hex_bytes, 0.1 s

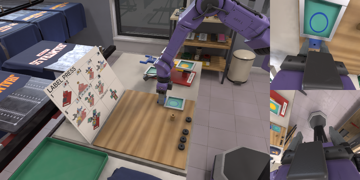R 616 303 1061, 0 100 0, 94 0 35, 94. L 121 667 822, 0 100 0, -32 0 -95, 39. Base. Camera 693, -2 59 81, 100 4 0

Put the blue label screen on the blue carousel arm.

80080080080080080000080080178D8028017E4B04800800800
